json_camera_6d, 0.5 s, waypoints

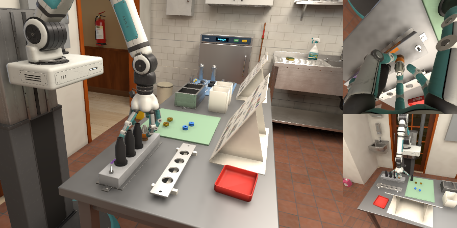R -101 63 963, -4 93 36, 94 15 -29, 36, tips 0 -26 147, 113 -37 129, 15 21 146, -15 21 147, -112 -36 129. Base. Camera 1348, 4 -93 -36
{"arm": {"position": [-0.101, 0.063, 0.963], "rotation": [0.325, -0.327, 0.887, 0.945, 0.154, -0.290], "gripper": 0.036, "thumb": [0.000, -0.026, 0.147], "index": [0.113, -0.037, 0.129], "middle": [0.015, 0.021, 0.146], "ring": [-0.015, 0.021, 0.147], "little": [-0.112, -0.036, 0.129]}, "base": [0.000, 0.000, 0.000]}

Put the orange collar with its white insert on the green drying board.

{"arm": {"position": [-0.101, 0.066, 0.964], "rotation": [0.326, -0.329, 0.886, 0.944, 0.156, -0.290], "gripper": 0.017, "thumb": [0.000, -0.016, 0.147], "index": [0.113, -0.037, 0.129], "middle": [0.009, 0.013, 0.147], "ring": [-0.010, 0.013, 0.147], "little": [-0.113, -0.036, 0.129]}, "base": [0.000, 0.000, 0.000]}
